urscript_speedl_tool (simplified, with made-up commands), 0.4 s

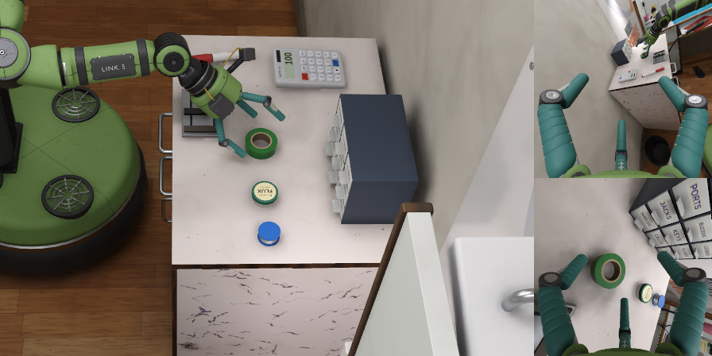R 94 1276 1067, 74 66 -15, 65 -75 -13, 102. L -50 1037 1652, 39 18 -90, -92 4 -40, 102. Camera 1326, 7 80 60, 100 -8 0

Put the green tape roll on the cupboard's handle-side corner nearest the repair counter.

right: speedl(in_tool([0.001, -0.006, 0.034, 0.00, 0.00, 0.00]), a=5)
right: rq_move(0)
left: speedl(in_tool([0.000, 0.000, 0.000, 0.00, 0.00, 0.00]), a=5)
left: rq_move(0)
